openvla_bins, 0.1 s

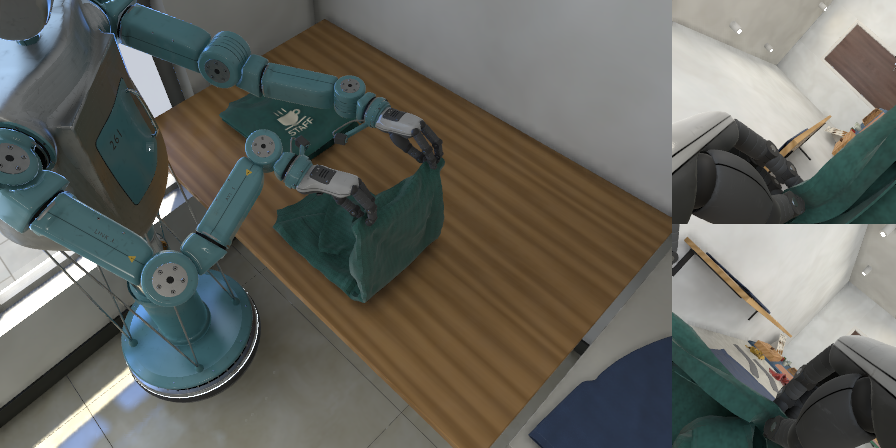R 53 -14 1002, 53 68 50, 72 -4 -70, 1, tips 16 45 122, 19 60 125, 4 61 124. L 193 -128 1087, 61 74 28, -52 11 85, 0, tips 16 -44 122, 23 -57 126, 4 -53 124. Base. Camera 1888, -6 -59 -80

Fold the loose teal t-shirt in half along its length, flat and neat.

124 124 130 129 126 129 0 128 128 128 128 128 128 128 128 128 122 127 128 129 125 131 1 128 128 128 128 128 128 128 128 128 128 128 128
